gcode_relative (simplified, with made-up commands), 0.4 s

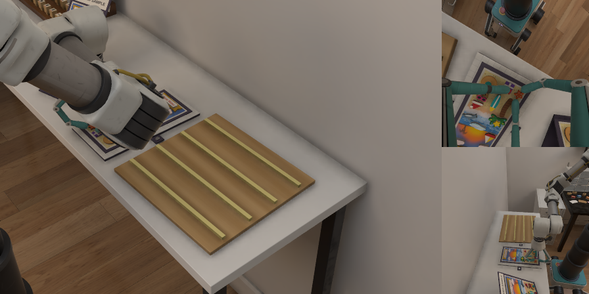R 355 182 0, -4 7 -100, -6 100 8, 25, tips 0 -19 167, 17 10 168, -16 10 167. Base. Camera -70 -912 925, 45 62 -65, 81 -59 0

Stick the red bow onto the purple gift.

G91 G1 X-5.2 Y2.5 Z4.9 A0.0 B0.0 C0.0 S26.3
